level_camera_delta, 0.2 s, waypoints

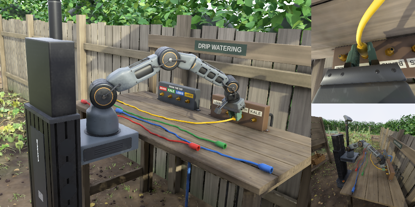R 419 427 1437, 31 91 27, -66 0 75, 24. Base. Camera 484, 1 25 97, 100 -4 0

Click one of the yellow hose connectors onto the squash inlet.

R508500507500500500477 B500500500
